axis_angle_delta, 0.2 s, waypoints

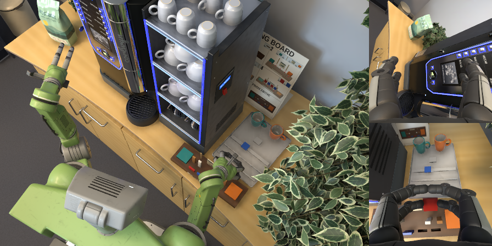R 507 -197 144, 69 -11 -71, -23 -97 -8, 0, tips 18 -10 126, 18 3 125, -18 20 130, -18 -21 130. L 442 524 441, 74 50 -44, 60 -20 78, 126, tips 18 74 147, 18 -74 147, -18 -74 147, -18 74 147. Base. Camera -19 -275 1493, 39 23 -89, 47 -88 -2

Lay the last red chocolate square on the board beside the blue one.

right position: -4.0 3.1 -0.3; rotation: -0.09 -1.00 0.00 9.2; gripper: 0.4; thumb: 0.0 -0.4 0.3; index: 0.0 0.6 0.4; middle: 0.0 -0.6 -0.2; ring: 0.0 0.6 -0.2
left position: 0.0 0.0 0.0; rotation: 0.23 -0.93 -0.27 0.1
base: 0.0 0.0 0.0
